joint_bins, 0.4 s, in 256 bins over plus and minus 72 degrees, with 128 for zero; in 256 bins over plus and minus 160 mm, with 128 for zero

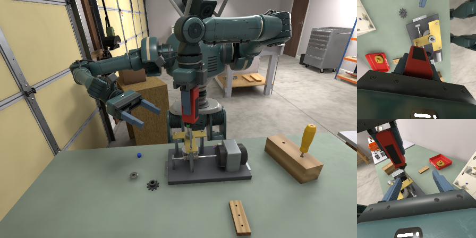R joints 57 80 -60 119 -48 30 -53, 459 -194 260, 46 82 -34, 87 -49 0, 80. L joints 110 1 -94 71 -70 92 -50, 463 -63 287, 1 -1 -100, -87 49 -1, 42. Torso joints 489. Base. Camera 956 -97 526, -87 -1 -49, 2 100 -6

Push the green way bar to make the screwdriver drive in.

128 128 128 128 128 128 128 186 128 128 128 128 128 128 128 74 128 128 128 128
